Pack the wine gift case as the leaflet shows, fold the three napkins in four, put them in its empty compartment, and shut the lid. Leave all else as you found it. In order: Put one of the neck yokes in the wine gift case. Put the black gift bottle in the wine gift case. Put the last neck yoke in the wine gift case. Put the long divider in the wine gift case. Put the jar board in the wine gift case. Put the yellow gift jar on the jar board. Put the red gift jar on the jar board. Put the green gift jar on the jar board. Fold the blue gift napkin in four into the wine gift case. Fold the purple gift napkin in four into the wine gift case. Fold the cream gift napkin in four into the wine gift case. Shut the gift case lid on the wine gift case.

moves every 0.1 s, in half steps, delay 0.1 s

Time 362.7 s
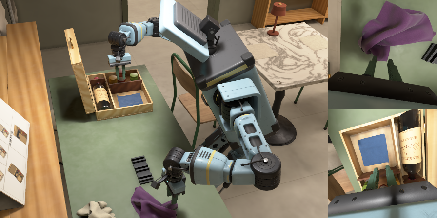C539 R452766644504599487405500470020e497724711 L517790470500600500460500591031e589720446

L504524504
L506530504
L504534504
L502532502
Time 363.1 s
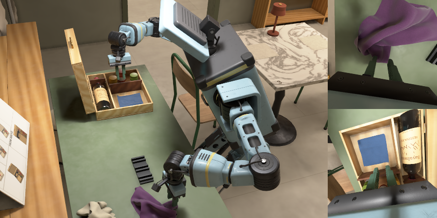C539 R452766644504599487405500470020e497724711 L518797471500600500460500591031e588721446

L502524500
L500514500
L500508500
L500502500498500500497
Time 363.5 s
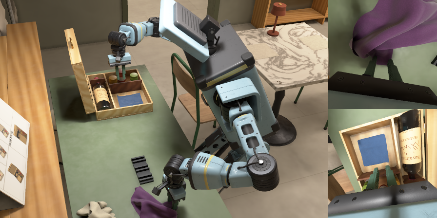C539 R452766644504599487405500470020e497724711 L518800471500600500460500591031e588721446

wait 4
L500504502
hold
hold
L502504502502500500494
L502504502502500500490
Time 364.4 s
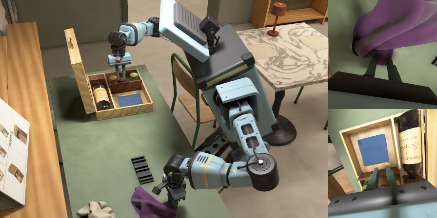C539 R452766644504599487405500470020e497724711 L518800471500600499460501591028e587721446

L502504502
L504504502502500500493
hold
L504504502500500498494
